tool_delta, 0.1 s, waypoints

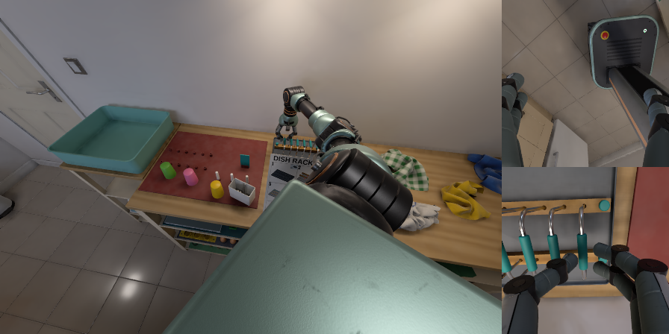R 179 608 691, 0 100 0, -99 0 14, 16, tips 0 -17 146, 12 17 147, -12 16 147. L -239 734 -216, 6 100 -1, 75 -4 66, 126, tips 0 75 145, 12 -74 147, -12 -74 147. Base. Head -50 51. Camera 1602, 0 78 63, 100 0 0

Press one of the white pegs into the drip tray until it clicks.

R487552490499500500499t500500500i500500500m500500500 L500500500500501500500 B499500500 E504500
